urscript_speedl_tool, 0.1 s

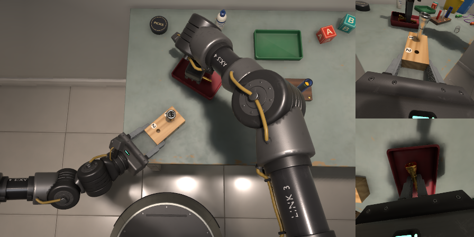R 64 877 350, 0 100 0, 43 0 90, 12. L -72 878 155, 68 42 60, 66 0 -75, 60. Camera 1698, 0 97 23, 100 0 0

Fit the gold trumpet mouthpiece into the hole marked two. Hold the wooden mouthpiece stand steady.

speedl(in_tool([-0.001, -0.002, -0.097, 0.00, 0.00, 0.00]), a=5) # right
rq_move(255) # right
speedl(in_tool([0.000, 0.000, 0.000, 0.00, 0.00, 0.00]), a=5) # left
rq_move(140) # left
